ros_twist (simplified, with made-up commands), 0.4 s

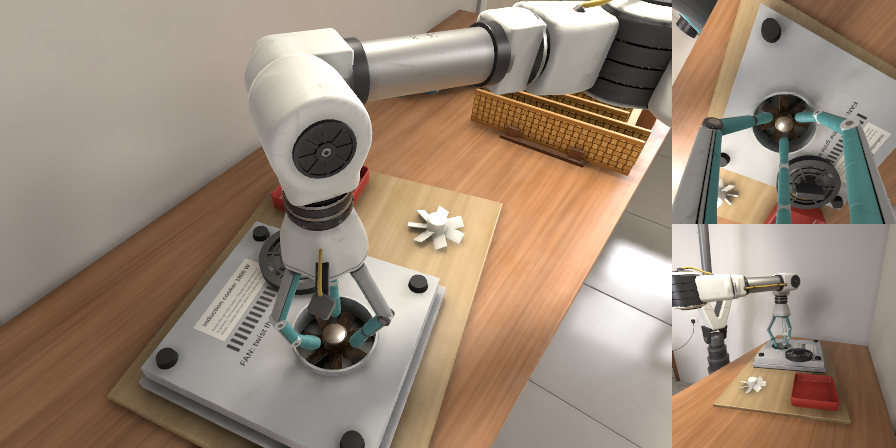R 528 17 67, 0 0 -100, 95 31 0, 41, tips 0 -27 200, 23 13 199, -23 13 199. Camera 290 193 553, 54 -44 -72, -67 -74 -6

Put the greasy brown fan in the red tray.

twist: {linear: {x: -0.001, y: 0.002, z: -0.011}, angular: {x: 0.00, y: 0.00, z: 0.00}}
gripper: {position: 0.028}
thumb: {thumb_x: 0.000, thumb_y: 0.022, thumb_z: -0.001}
index: {index_x: -0.021, index_y: -0.011, index_z: 0.000}
middle: {middle_x: 0.019, middle_y: -0.012, middle_z: 0.000}
